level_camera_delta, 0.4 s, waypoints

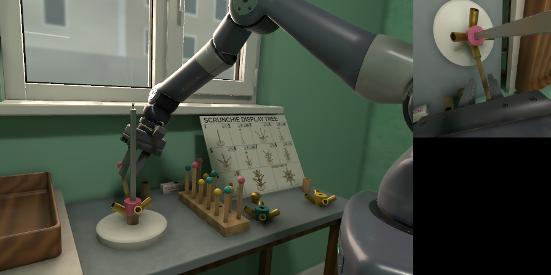R -200 233 716, -38 91 -18, -64 -40 -65, 27. Camera 357, 1 17 99, 100 -5 0

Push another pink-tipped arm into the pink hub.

R557471516500545471500
